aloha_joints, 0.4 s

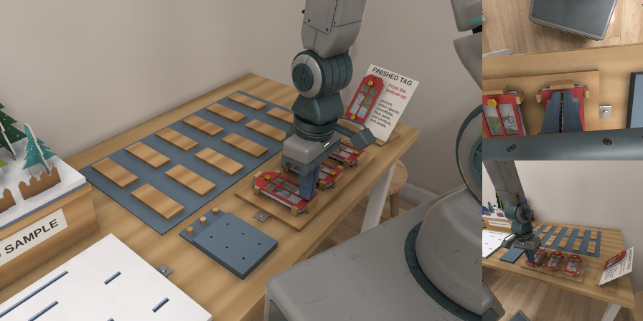R joints 0 31 1 143 -6 7 -13, 356 5 45, -2 0 -100, -34 94 0, 2. Torso joints 560. Base. Camera -57 378 496, 71 -40 -58, -49 -87 1
[0.001, 0.539, 0.021, 2.504, -0.098, 0.115, -0.232, 0.02, 0.560, 0.000, 0.000, 0.000]

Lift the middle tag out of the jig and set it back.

[0.125, 0.510, 0.063, 2.428, -0.117, 0.214, -0.302, 0.62, 0.560, 0.000, 0.000, 0.000]
